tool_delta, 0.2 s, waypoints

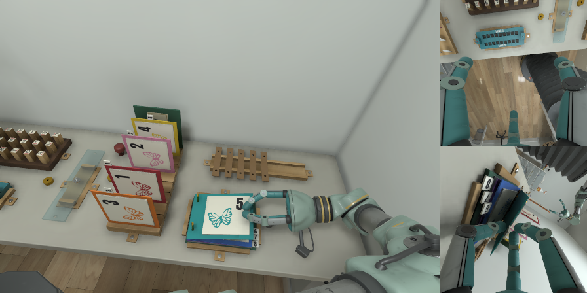R 98 528 304, -96 26 8, -26 -97 2, 12, tips 0 -23 142, 9 5 147, -8 5 147. L -608 267 289, 0 100 0, 95 0 32, 142, tips 0 82 147, 71 -41 147, -71 -41 147. Base. Camera 595, 4 71 70, 100 -5 0

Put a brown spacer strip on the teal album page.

R500500500500500500508t500488503i500500500m500500500 L500500500500500500500 B500500500
